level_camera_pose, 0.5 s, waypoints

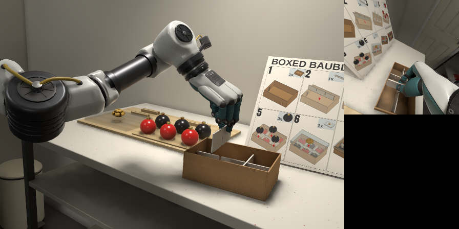R 133 200 700, 16 97 20, 83 -2 -56, 0, tips 15 40 125, 16 53 126, 7 44 67, -10 42 59, -22 41 54. Base. Camera 315, 1 25 97, 100 -5 0
R533550425516597520583498444000t500500500i500500500m500500500r500500500l500500500 B500500500

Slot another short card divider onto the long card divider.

R533557425517597520583497444001t500507498i501493498r501499500
